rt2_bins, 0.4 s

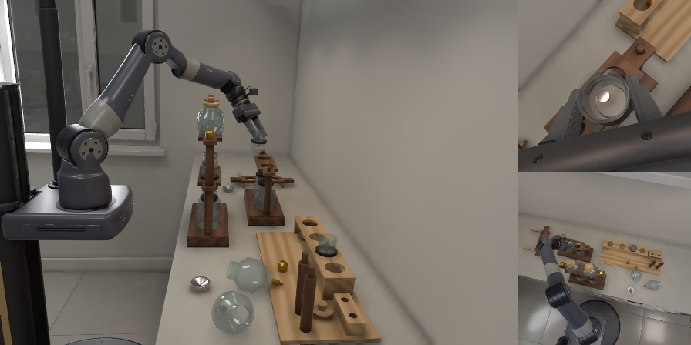R 600 270 1127, 51 -35 -78, -56 -83 1, 49. Base. Camera 438 -1151 1399, 11 95 -28, 99 -10 5

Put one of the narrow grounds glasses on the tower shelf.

0 106 173 117 125 124 136 160 128 128 128
